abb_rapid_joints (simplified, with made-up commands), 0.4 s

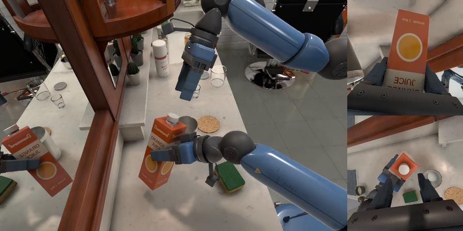R joints -8 42 78 28 -100 169, 684 -27 1184, 20 50 -84, 52 -78 -34, 56. L joints -18 17 77 -25 -39 -9, 711 75 1025, 85 0 -53, 32 79 52, 72. Torso joints 830. Camera 536 352 1526, 30 -61 -73, -92 -38 -6
T_ROB_R: MoveAbsJ [-7.9,41.7,78.0,28.2,-100.5,169.2], v10, fine, tool0;
T_ROB_R: g_MoveTo 56.0;
T_ROB_L: MoveAbsJ [-17.8,17.3,76.5,-24.6,-39.5,-8.7], v10, fine, tool0;
T_ROB_L: g_MoveTo 72.4;
Set_torso [830.2];

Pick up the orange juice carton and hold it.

T_ROB_R: MoveAbsJ [-8.0,41.4,79.1,28.2,-101.0,169.2], v20, fine, tool0;
T_ROB_L: MoveAbsJ [-18.2,17.3,76.4,-26.2,-39.0,-8.0], v20, fine, tool0;
T_ROB_L: g_MoveTo 68.6;
